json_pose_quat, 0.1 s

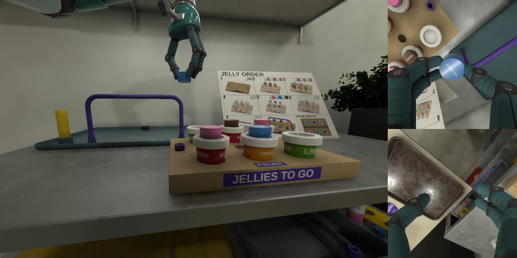R 420 -208 241, 0 0 -100, -1 100 0, 67, tips 0 -43 145, 12 42 146, -12 42 147. L 433 350 211, 0 1 -100, -15 99 1, 30, tips 0 25 145, 12 -22 146, -12 -22 147. Base. Head 43 9. Camera 164 63 121, 72 67 -16, 68 -73 0
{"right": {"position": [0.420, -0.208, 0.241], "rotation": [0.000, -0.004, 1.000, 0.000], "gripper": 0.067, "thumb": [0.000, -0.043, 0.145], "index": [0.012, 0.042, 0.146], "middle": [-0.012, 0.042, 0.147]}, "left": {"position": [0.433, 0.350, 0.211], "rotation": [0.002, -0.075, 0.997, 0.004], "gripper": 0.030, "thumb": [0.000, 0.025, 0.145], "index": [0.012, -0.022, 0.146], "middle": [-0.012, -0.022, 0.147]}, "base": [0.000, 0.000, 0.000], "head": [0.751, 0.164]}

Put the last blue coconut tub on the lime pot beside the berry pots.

{"right": {"position": [0.420, -0.207, 0.240], "gripper": 0.068, "middle": [-0.012, 0.043, 0.147]}, "left": {"position": [0.425, 0.309, 0.187], "rotation": [-0.001, -0.071, 0.997, 0.001], "gripper": 0.015, "thumb": [0.000, 0.018, 0.143], "index": [0.012, -0.017, 0.145], "middle": [-0.012, -0.017, 0.146]}}
